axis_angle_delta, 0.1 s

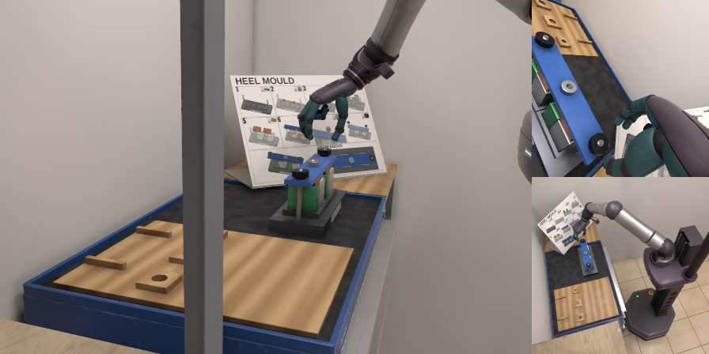R 525 -406 158, 12 -2 -99, 84 53 9, 48, tips 15 15 124, 24 77 125, 6 80 125, -10 40 66, -22 39 60. Base. Camera 253 762 357, 32 -91 -25, -94 -34 3

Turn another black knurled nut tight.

position: -0.6 0.5 -0.2; rotation: -0.05 0.21 0.98 21.5; gripper: 4.0; thumb: 0.1 0.8 -0.1; index: 0.0 -0.5 -0.1; middle: 0.0 -0.5 -0.1; ring: 0.0 0.0 -0.1; little: 0.1 0.1 -0.1
base: 0.0 0.0 0.0
